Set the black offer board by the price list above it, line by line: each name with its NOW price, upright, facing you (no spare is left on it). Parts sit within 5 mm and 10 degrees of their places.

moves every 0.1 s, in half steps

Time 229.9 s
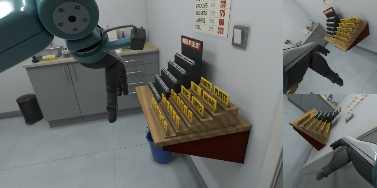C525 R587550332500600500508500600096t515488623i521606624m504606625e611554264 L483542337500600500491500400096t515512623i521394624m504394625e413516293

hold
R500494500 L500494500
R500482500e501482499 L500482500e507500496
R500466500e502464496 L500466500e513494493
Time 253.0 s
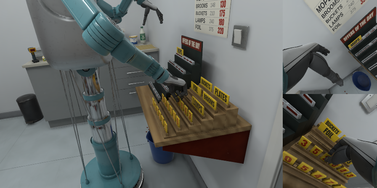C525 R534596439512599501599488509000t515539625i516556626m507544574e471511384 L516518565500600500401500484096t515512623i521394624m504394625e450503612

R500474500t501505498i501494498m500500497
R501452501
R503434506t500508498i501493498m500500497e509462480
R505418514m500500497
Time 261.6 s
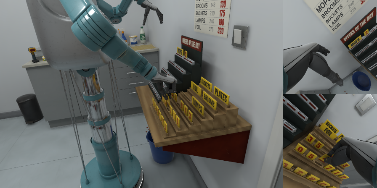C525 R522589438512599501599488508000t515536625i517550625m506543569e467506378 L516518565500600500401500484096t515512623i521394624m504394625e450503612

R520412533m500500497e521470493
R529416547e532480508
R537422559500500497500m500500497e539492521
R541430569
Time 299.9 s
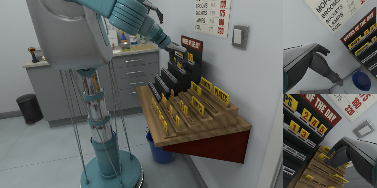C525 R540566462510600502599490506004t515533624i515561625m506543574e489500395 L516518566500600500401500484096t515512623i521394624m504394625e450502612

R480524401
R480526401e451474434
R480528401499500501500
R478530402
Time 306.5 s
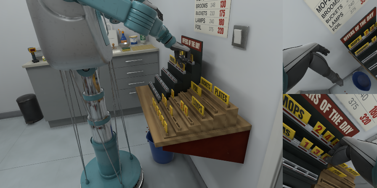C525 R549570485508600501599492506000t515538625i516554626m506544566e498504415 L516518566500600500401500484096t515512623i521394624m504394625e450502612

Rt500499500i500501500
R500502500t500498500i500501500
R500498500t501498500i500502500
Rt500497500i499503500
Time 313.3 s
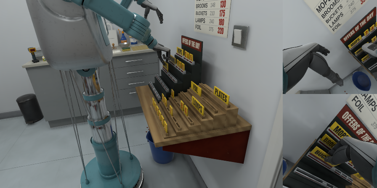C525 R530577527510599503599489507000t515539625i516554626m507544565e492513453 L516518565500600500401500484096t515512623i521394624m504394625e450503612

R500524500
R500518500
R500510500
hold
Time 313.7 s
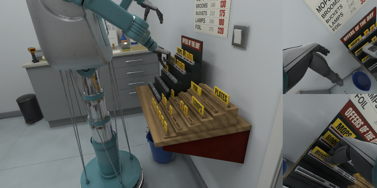C525 R530581527510599502599489507000t515539625i516554626m507544565e491515454 L516518566500600500401500484096t515512623i521394624m504394625e450503612

R500502500
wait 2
R500502500t501505498i501495498
Rt500502499i500498499
Rt500499500i500501500
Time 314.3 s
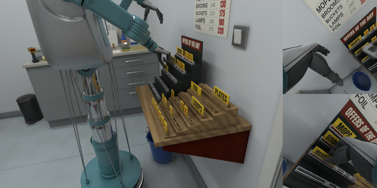C525 R530581527510599503599489507000t515539625i516555626m507544565e491515454 L516518565500600500401500484096t515512623i521394624m504394625e450503612

R500502500t500499500i500501500
Rt500498500i500502500
R500498500t500498500i500502500
R500494500t500495500i499506500m500500501
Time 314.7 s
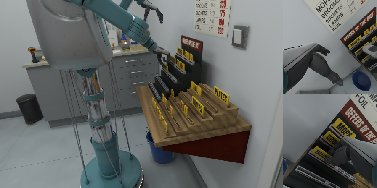C525 R529581527510599503599489507000t515537625i516557626m507544565e491515454 L516518566500600500401500484096t515512623i521394624m504394625e450503612

R500488500t500495500m500499503
R500476500m500498504
R500466497m500498504
R500464489m500499503
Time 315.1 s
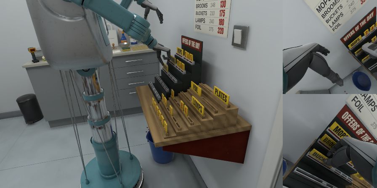C525 R529575527511599503599489507004t515532625i515561626m507542570e492514453 L516518566500600500401500484096t515512623i521394624m504394625e450503612

R498466474m500500502
R494478448m500500502
R491490418m500501502
R488498398e508498401
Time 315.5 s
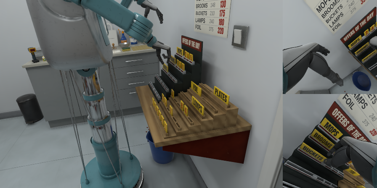C525 R528571514511599503599489507005t515532625i515562626m507542573e495513441 L516518566500600500401500484096t515512623i521394624m504394625e450503612

R488500392e504492397
R487504391499500501500m499501501e495490397
R487506391e487488396
R487506391m500501501e480484398
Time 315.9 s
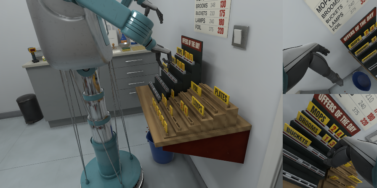C525 R525572491511599503599489507005t515532625i515562626m506543574e494511418 L516518566500600500401500484096t515512623i521394624m504394625e450502612

R486508389499500501500e474480400
R487510388e468476403
R488510389e463472406
R487512391499500501500e455468410
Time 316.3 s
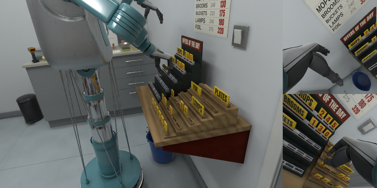C525 R523574467510599502599490507005t515532625i515562626m506544574e488506397 L516518566500600500401500484096t515512623i521394624m504394625e450503612

R487512391e451464417
R487514391e448460422
R487516391
R488518392
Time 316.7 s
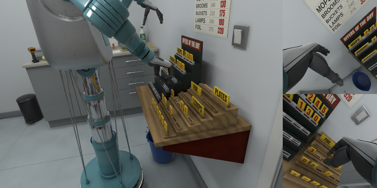C525 R520577444510600502599490507005t515532625i515562626m506544574e476498380 L516518565500600500401500484096t515512623i521394624m504394625e450502612

R488522392499500501500
R488524392
R487528394
R487532394
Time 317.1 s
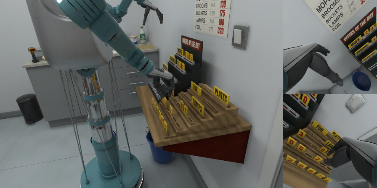C525 R517582421509600501599491507005t515532625i515562626m506544574e465490369 L516518566500600500401500484096t515512623i521394624m504394625e450502612

R488540398499502501500
R489550408
R492560422
R496566449e507526510
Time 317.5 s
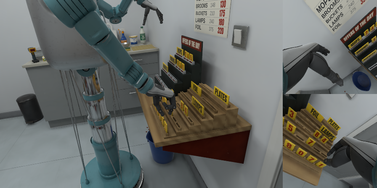C525 R515594403508600500599492507005t515532625i515562626m506544574e459489367 L516518565500600500401500484096t515512623i521394624m504394625e450502612

R496566476e518536519
R500550494
R500534500
R500516500
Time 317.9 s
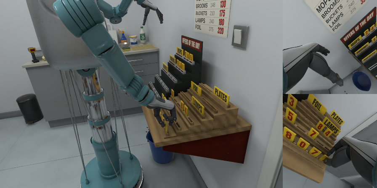C525 R515603401508600500599492507005t515532625i515562626m506544574e462495370 L516518566500600500401500484096t515512623i521394624m504394625e450502612

R500506500
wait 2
R500500500
hold
Rt500504500i501495500
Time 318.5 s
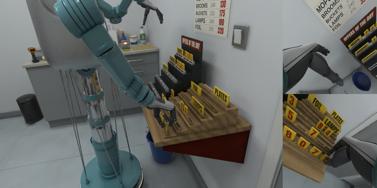C525 R515603401509600500599491507005t515532625i515562626m506544574e462496370 L516518566500600500401500484096t515512623i521394624m504394625e450502612

R499502501t500506500i501493500
R499504501t500506500i501492500
R499504501t500506500i501493499
Rt500506500
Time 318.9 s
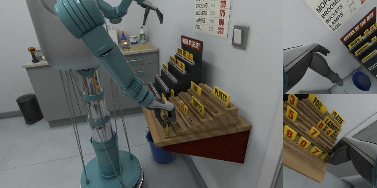C525 R515604401509600500599491507000t515538625i516554626m506544574e462496371 L516518566500600500401500484096t515512623i521394624m504394625e450502612

Rt501503499i501495499
R500498500t501506497i501491497m500500497
R500488500
R500472500t500508497i501491497m500500497
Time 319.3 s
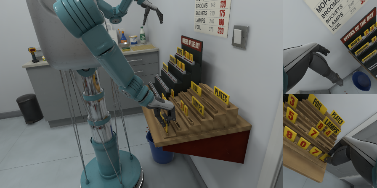C525 R515602401508600500599492507000t515538625i516552626m506544572e462496370 L516518566500600500401500484096t515512623i521394624m504394625e450502612

R500448500t501509498i501493498m500500497
R501426504
R504410518m500500497
R506404536
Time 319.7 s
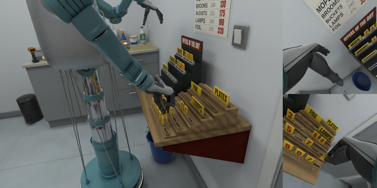C525 R515586404509600500599491507000t515538625i516552626m506544568e458486366 L516518565500600500401500484096t515512623i521394624m504394625e450502612

R511408555m500500497
R514420572
R516436587
R519450598
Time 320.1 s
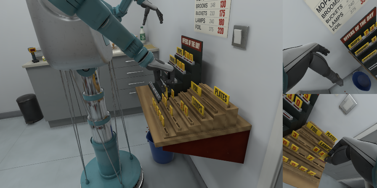C525 R518570420509600500599491507000t515538625i516552626m506544566e459482365 L516518566500600500401500484096t515512623i521394624m504394625e450502612

R520462605e560530531
R520472608
R522482609
R520490611
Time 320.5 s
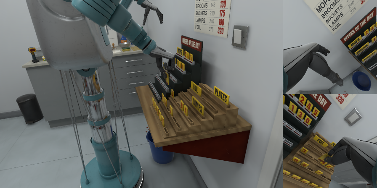C525 R522565443508600500599492507000t515538625i516552626m506544566e473490374 L516518566500600500401500484096t515512623i521394624m504394625e450502612

R521494612
R521500612e570544585
R521504612e566538592
R520508611e557536598
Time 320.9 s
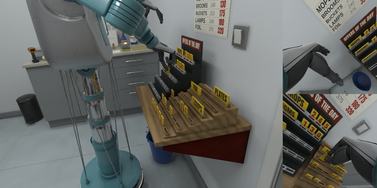C525 R527565467508600500599492507000t515538625i516552626m506544566e487500391 L516518566500600500401500484096t515512623i521394624m504394625e450502612

R520510611e546536600
R520514611e537532603
R522518609e529530605
R520522605e520526602
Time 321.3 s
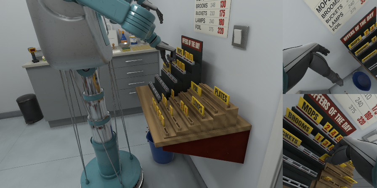C525 R531568490508600500599492507000t515538625i516552626m507544566e496507414 L516518566500600500401500484096t515512623i521394624m504394625e450502612

R516524592e511520592
R512522577e504516576
R507522545
R504520518
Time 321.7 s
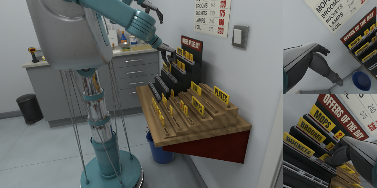C525 R533573504508600500599492507000t515538625i516552626m507544566e497510430 L516518566500600500401500484096t515512623i521394624m504394625e450503612

R503514503
hold
R500502500
hold
hold
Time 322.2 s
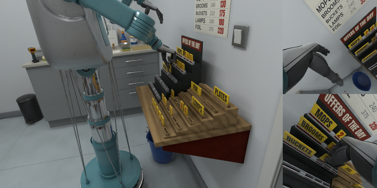C525 R534575504509600500599491507000t515538625i516552626m506544566e497511431 L516518566500600500401500484096t515512623i521394624m504394625e450503612

hold
R500504500501502501500
R500508500504504502500
R500510500
R501512499
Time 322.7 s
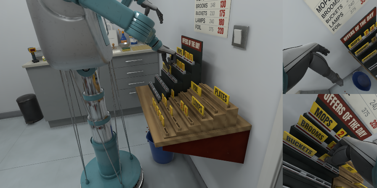C525 R534576504508600502600492505000t515538625i516552626m506544566e496512431 L516518566500600500401500484096t515512623i521394624m504394625e450503612

R500518500
R499524501
R500518500
R500510500
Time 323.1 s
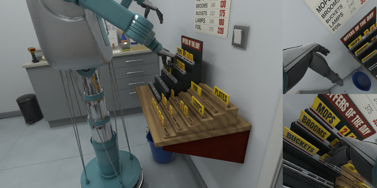C525 R534580504508600502600492505000t515538625i516552626m507544566e495514432 L516518566500600500401500484096t515512623i521394624m504394625e450503612

R500504500
hold
hold
R500502500t501505499i501497499
Rt501500500i500501500
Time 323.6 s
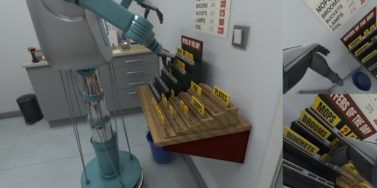C525 R534581504508600502600492505000t515538625i517552626m506544566e495514432 L516518566500600500401500484096t515512623i521394624m504394625e450503612

R500502500t500499500
Rt500499499i499502500
Rt500499499i499504500
R500500500t500498500i499505501
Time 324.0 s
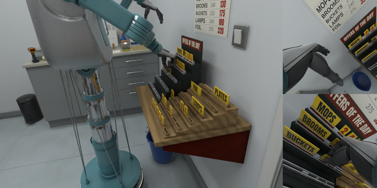C525 R534581504508600502600492505000t515535625i517552626m506544566e495514432 L516518566500600500401500484096t515512623i521394624m504394625e450503612

R500494500t500494500i498516501m500500503
R500488500t501494499i498518500m500500506
R500476500t500498499i499506498m500500506
R499466499t500502500i500498499m500500502e513482493
